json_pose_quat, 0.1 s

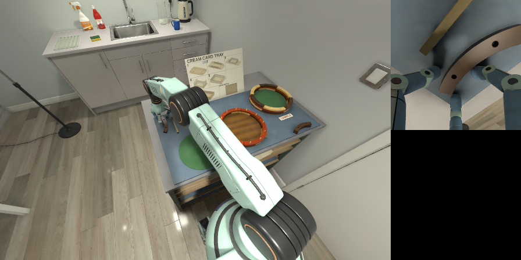R 665 156 27, 0 0 -100, -23 97 0, 49, tips 0 -33 147, 28 17 146, -28 16 147. Base. Head -22 53. Camera 38 182 696, 56 -23 -80, -37 -93 0
{"arm": {"position": [0.665, 0.156, 0.027], "rotation": [0.002, 0.118, -0.993, -0.001], "gripper": 0.049, "thumb": [0.000, -0.033, 0.147], "index": [0.028, 0.017, 0.146], "middle": [-0.028, 0.016, 0.147]}, "base": [0.000, 0.000, 0.000], "head": [-0.384, 0.925]}

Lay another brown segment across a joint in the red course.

{"arm": {"position": [0.664, 0.158, 0.028], "rotation": [0.002, 0.127, -0.992, -0.001], "gripper": 0.050, "index": [0.028, 0.016, 0.146]}}
